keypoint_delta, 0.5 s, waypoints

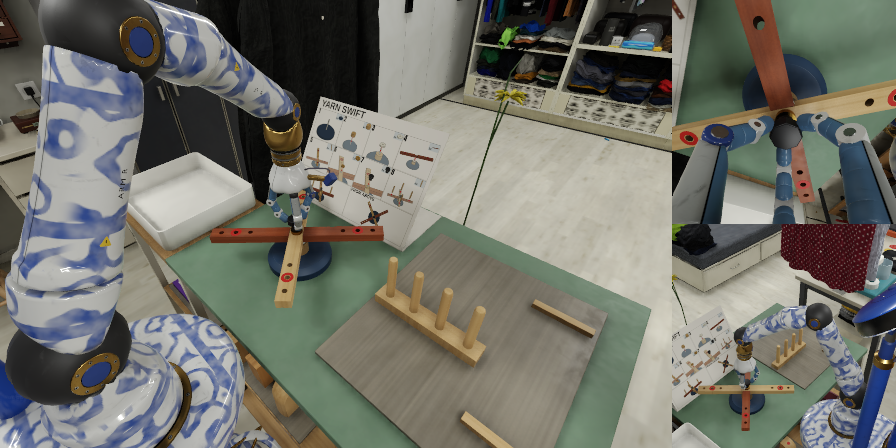R -112 475 615, 0 100 0, -71 0 -71, 31, tips 0 -21 147, 22 12 147, -21 12 146. Base. Camera 1419, -2 63 78, 100 4 0

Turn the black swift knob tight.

R500500500496499454503500545t500521488i470484481m527485483 B500500500
